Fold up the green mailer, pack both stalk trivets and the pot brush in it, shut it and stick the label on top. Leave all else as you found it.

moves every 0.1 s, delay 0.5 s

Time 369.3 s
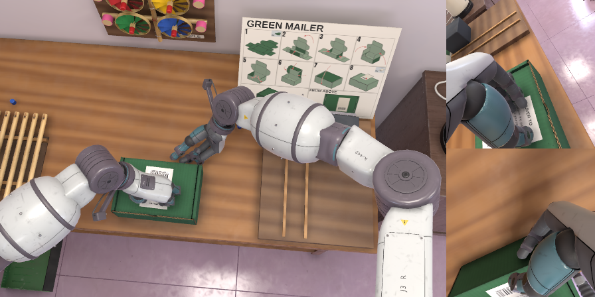C571 R466797346418538457541591502014t521533653i523582655m509554593e582705302 L450794316487599501401487497032t521470653i530418654m506415654e350731241

L501507522i499491502m499497502
L501507521i499490502m499496501
L500508515m499495501
Li499490503m500495502
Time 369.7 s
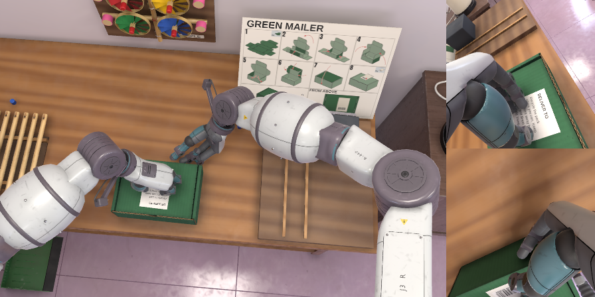C571 R466797346418537457541591502015t521533653i523583655m509554593e582705302 L451794324487599501401487498031t521469653i530420653m506417653e354733246

Li499489503
Ri499500499 Lm500496502
R501500502t500498500i499501499 L499507502t500501500i499487502m500495501
R507494504t500495500i498505499 L499499502t500505500i499483501m500491501
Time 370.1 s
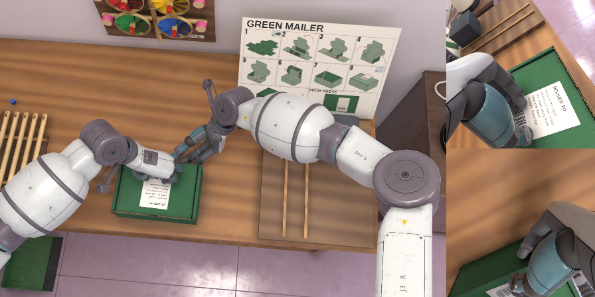C571 R466797346418538457541591502015t521533653i523583655m509554593e582705302 L452794332487599501401487498032t521469653i530418654m506417654e358735251

R515486507t500492500i498510500 L497489501t500508500i499479500m500486500e496491501
R524480507t500490500i498511500e518484497 L491480497t500511500i499477499m500486499
R530480503t500489500i499510500e522483495 L482474492t500511500i500491499m500492499
R534481500t500488500i499510500 L472475485t500512500i501499499m500494499
